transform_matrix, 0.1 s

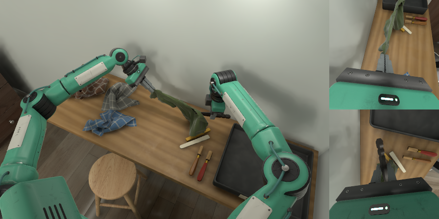R 726 -128 140, 1 2 -100, -93 -38 -1, 18. L 732 171 145, 7 -68 -73, -100 -1 -8, 2. Base. Camera 133 -191 927, 53 26 -80, 44 -90 0
right matrix: 0.379 -0.925 0.006 0.726 -0.925 -0.379 0.018 -0.128 -0.015 -0.012 -1.000 0.140; gripper: 0.018
left matrix: -0.048 -0.996 0.072 0.732 -0.730 -0.014 -0.683 0.171 0.682 -0.085 -0.727 0.145; gripper: 0.002
base: 0.000 0.000 0.000

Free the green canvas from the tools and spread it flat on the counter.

right matrix: 0.383 -0.924 0.005 0.726 -0.924 -0.383 -0.007 -0.138 0.008 -0.002 -1.000 0.138; gripper: 0.000
left matrix: -0.039 -0.996 0.082 0.734 -0.740 -0.026 -0.672 0.183 0.672 -0.086 -0.736 0.146; gripper: 0.000
